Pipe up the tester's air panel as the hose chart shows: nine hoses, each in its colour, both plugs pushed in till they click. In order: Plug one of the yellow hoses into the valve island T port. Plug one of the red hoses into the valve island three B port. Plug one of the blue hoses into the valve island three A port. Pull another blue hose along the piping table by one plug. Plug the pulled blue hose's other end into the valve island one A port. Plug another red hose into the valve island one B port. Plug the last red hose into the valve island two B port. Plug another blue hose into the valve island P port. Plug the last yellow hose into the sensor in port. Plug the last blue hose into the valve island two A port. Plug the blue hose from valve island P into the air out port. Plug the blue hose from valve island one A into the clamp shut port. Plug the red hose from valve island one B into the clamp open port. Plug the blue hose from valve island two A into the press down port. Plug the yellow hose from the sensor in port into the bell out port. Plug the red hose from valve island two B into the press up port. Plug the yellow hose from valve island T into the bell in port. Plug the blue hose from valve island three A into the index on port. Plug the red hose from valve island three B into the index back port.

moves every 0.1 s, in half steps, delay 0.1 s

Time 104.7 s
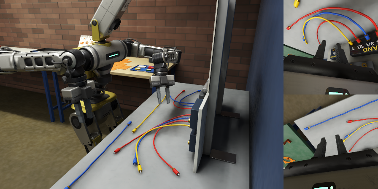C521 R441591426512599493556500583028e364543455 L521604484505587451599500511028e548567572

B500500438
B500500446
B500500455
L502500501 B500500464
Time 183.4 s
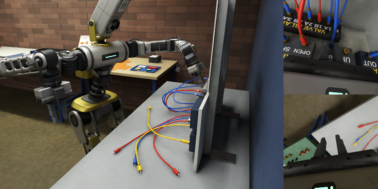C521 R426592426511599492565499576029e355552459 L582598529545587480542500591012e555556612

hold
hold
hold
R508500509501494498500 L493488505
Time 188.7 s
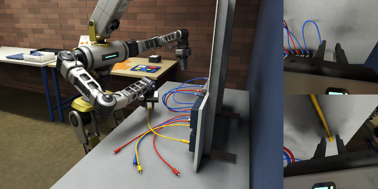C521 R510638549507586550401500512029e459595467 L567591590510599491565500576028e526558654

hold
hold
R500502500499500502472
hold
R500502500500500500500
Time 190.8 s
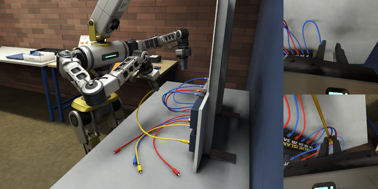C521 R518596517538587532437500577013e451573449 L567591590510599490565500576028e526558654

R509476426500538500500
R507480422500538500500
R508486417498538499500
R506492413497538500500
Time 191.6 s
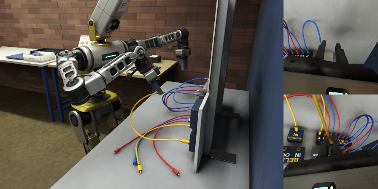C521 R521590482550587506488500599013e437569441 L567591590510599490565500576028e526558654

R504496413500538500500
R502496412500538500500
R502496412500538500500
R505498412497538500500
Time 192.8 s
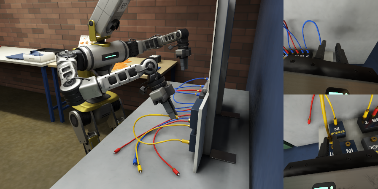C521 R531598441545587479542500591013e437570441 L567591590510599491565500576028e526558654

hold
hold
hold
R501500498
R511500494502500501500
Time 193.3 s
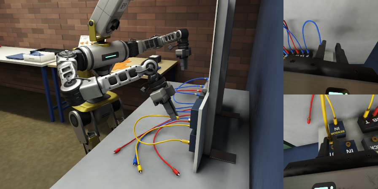C521 R531598441546587479542500591012e437570441 L567591590510599490565500576028e526558654

R520500489502500504500
R522500487502502504500
R520500489
R516500490
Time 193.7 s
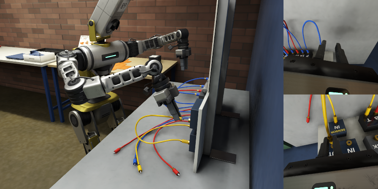C521 R535598439543588480542500591012e442569443 L567591590510599491565500576028e526558654

R517500493
R515500492
R517500493
R517500493
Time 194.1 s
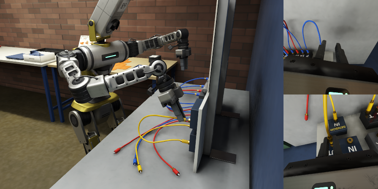C521 R538598438543588480542500591012e444568444 L567591590510599491565500576028e526558654

R520502489498500496500
R525502487
R527502484497500495500
hold
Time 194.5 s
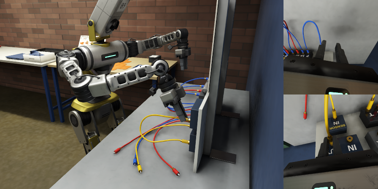C521 R540598437543588480542500591012e447568446 L566591590511599490565500576028e526558654

hold
R511502491498502496500 L505504497
R501502496498502499500
R498502499
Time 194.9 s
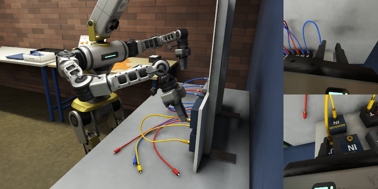C521 R540598437543588480542500591012e447568445 L566591590511599490565500576028e526558654

R497502500
R497502500500500500500
hold
hold
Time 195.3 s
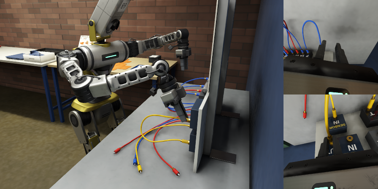C521 R540598437544588480542500591012e446568445 L567591590510599491565500576028e526558654

R497502500502500501516
hold
hold
hold
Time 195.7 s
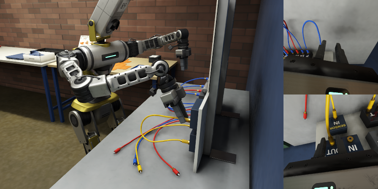C521 R539598437543588480542500591028e446568445 L567591590510599491565500576028e526558654

R492486503 L491500487500504500500
R479462509 L477502462497512500500
R457444519502502501500 L462502440496520499500
R433442529503504505500e463472479 L454502428494522498500
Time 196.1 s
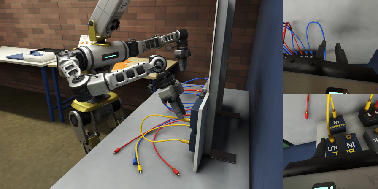C521 R535592439543588480543500591028e443566443 L562592583510599488571501570028e528558652

R410454528503506508500 L449504419493524499500
R396470516505508510500 L444504412492528501500
R390488502508510509500 L441504406492530501500
R386500488508508509500 L441504406490528499500
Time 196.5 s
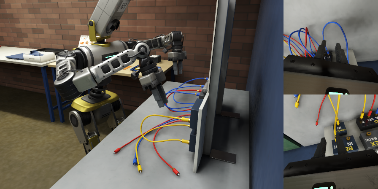C521 R517584443538590481547499589028e434563439 L552592567508598482582504557028e534556647

R387508481506508511500 L441504406490528499500e548484436
R386510478506508511500 L439504408492530501500
R386512478506508511500 L439504408493530499500
R386512478506508511500 L438506407490530499500
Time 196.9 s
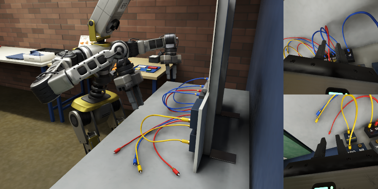C521 R493586439531594483552499585028e414564435 L539593547503597475592507538028e545554633

R386512478506508511500 L441504406490528499500
R386510478508508509500 L441504406490528499500e533488404
R386510478508508509500 L439504408490530499500
R386510478506508511500 L439502408490530499500
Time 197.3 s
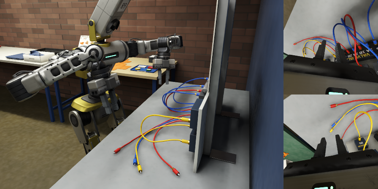C521 R466588434523596486558498582028e387563439 L524594524497595468599507514028e555551607

R388510477506508511500 L439502408492528501500
R389510478506508511500 L441504406490528499500
R391510480505508510500 L438504407490530499500e492498396
R397508482506506508500 L439504408490530499500
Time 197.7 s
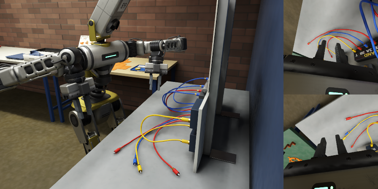C521 R445590430516598489562499579028e371558446 L513595507491593464600508494028e557551590

R411506484505506507500 L441502409491528498500
R430504487503506505500 L439504408490528499500
R454504492 L439504408490530499500
L441504409490530499500
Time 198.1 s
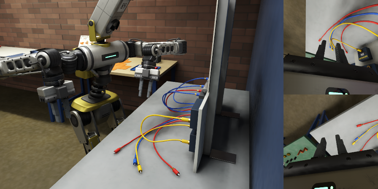C521 R427591427511599491565500576028e355551459 L498596485482590461595506470028e551553564

R496502499502500501500 L443506411490528499500e456504417
L444508412491526498500
R500500500 L446516416493526499500
L447526420492524501500
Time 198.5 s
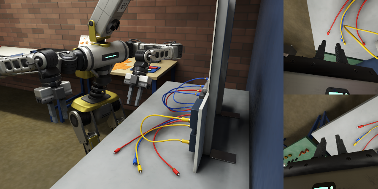C521 R426592427511599491565499576028e355551459 L486598468476589460588503453028e543554551

L454542428493520499500
L461554438494514498500
L469566450496510499500
L480578462497506500500
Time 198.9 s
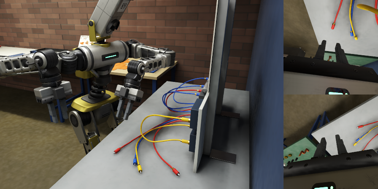C521 R426592427511599491565500576028e355551459 L475609453470587461580500441028e529563536

L487584473e472540484
L490584478
L492574482
L493560486
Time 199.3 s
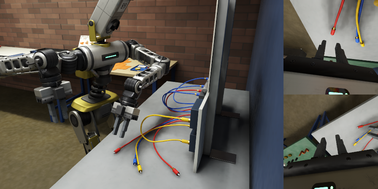C521 R426591427511599491565499576028e355551459 L472626448470587461580501440028e523572533

L495538490
L498518496
hold
hold
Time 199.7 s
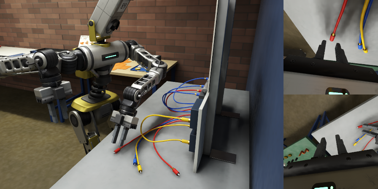C521 R426591427511599491565499576028e355551459 L472631446470587460580500440028e521575532

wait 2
L501512498
L501524496
L500530497
L500528497
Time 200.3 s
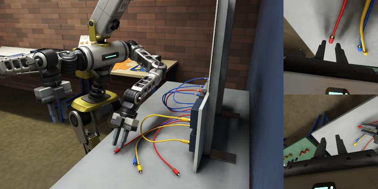C521 R426592427511599491565499576028e355551459 L472635446470587460580500440028e520577532

L500522500498498499500
L500514500
L500508500500500500500
hold
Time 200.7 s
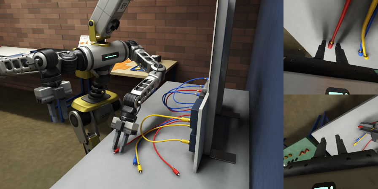C521 R426591427511599491565499576028e355551459 L472639446471587459580500441028e519579532

hold
hold
L500500500500500500472
hold
hold
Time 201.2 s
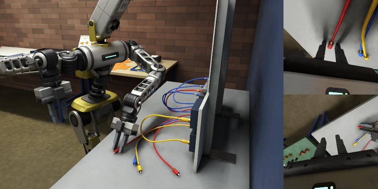C521 R426591427511599491565499576028e355551459 L472639446470587460580500440013e519579532

hold
L505486504500498500500
L509460511503494500500e522470506
L514440520506486500500e530452505
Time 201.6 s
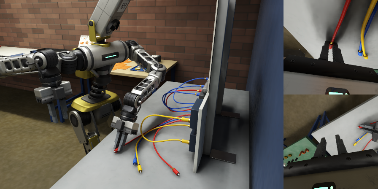C521 R426592427511599492565499576028e355551459 L472637446471587460581500441012e519579532

L514440533510476498500e532452509
R500500500e503508497 L514448542513468498500e531458513
L513452543513464498500e525458511
L512456542513462498500e518458507
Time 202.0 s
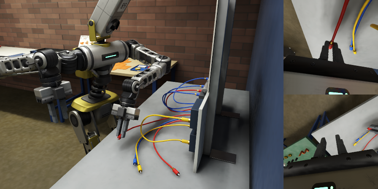C521 R426591427511599491565499576028e355552459 L476623455481590461592503461012e527567535

L512456542514464496500e513456506
L512456545515464497500
L512458545514464499500
L515458544513464498500
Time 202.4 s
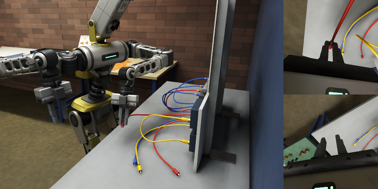C521 R426592427511599492565499576028e355552459 L478615463491594466599503484012e529560536

L518458547513462498500
L521458550513462498500
L529460555511462496500
L541462562508464497500
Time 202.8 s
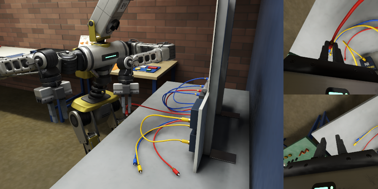C521 R426591427511599492565499576028e355552459 L483605475503596474599501516012e533551539

L556466570505464497500
L569472573501464496500e547472559
L582478573497468495500e551476573
L588486573495472493500e553484586
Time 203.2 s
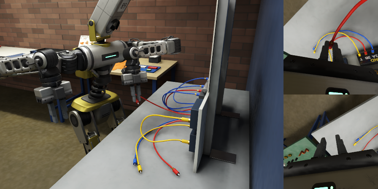C521 R426591427511599492565499576028e355552459 L497599490512596476592498540012e543546552

L590488573495474493500e549490593
L590486573494474495500
L590486573494474495500
L590488573495474493500
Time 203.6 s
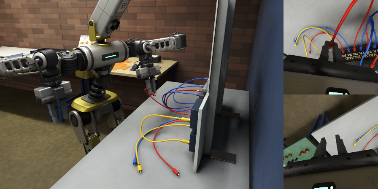C521 R426591427511599492565499576028e355552459 L516596505521594474582497557012e553545573

L589488572494474492500
L588488573492474493500e512502611
L589486574492474493500e503502613
L589486574495474493500
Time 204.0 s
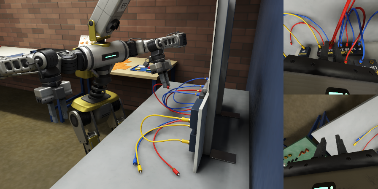C521 R426591427511599492565499576028e355552459 L533593519529592474571497570012e556545591

L589488574495474493500
L590486573492474493500
L589486574492474493500
L587490570495476493500
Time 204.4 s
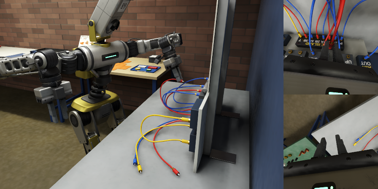C521 R426591427511599491565499576028e355552459 L555590537539589476554499584012e552550619

L585496563495478493500
L580510545495482496500
L571528519497488497500e490510521
L558538497500494497500e501502498
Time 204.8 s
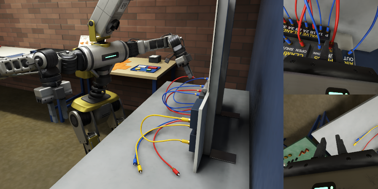C521 R426591427511599491565499576028e355552459 L572592546544587479543500590012e547553630

L542536488e506504490
L525526490
L510512495
L503504497
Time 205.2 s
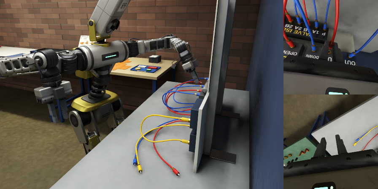C521 R426591427511599491565499576028e355552459 L578598545545587479542500591012e548554628

hold
hold
hold
L510500498499498502500
L521500497500498503500
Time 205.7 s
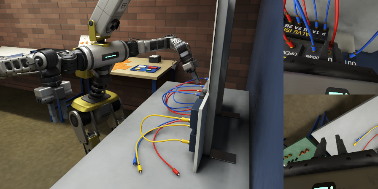C521 R426591427511599491565499576028e355552459 L578598544545587479542500591012e549554628

L525500495
L524500494
L519500493
L517500493
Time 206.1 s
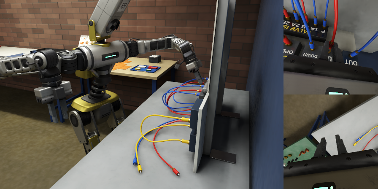C521 R426591427511599491565499576028e355552459 L583598543544587480541500591012e549554626

L514500493
L514500493
L518502492500500497500
L522500490
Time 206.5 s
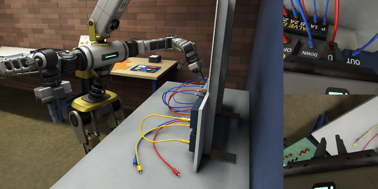C521 R426591427511599491565499576028e355552459 L586598542544587480541500591012e550554624

L526500488498500496500
L529500488497500495500
L525500490
L521500491
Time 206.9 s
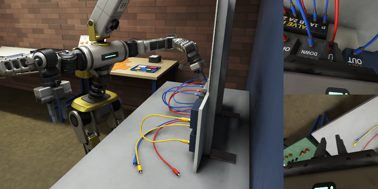C521 R426591427511599491565499576028e355552459 L587598541544587480542500591012e551554623

L512500495498500496500
L504500498498500499500
L500500500
L499500502
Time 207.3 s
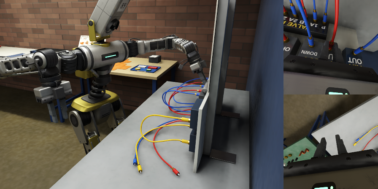C521 R426591427511599491565499576028e355552459 L587598541545587480542500591012e551554624

L497500500
hold
hold
L497500500502500501516
hold
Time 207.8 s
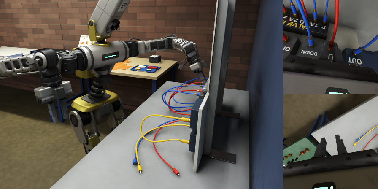C521 R426591427511599491565499576028e355552459 L587598541545587479541500591012e550554624

hold
hold
R514502499497504500500 L495490503
R536504495494512498500 L482470508
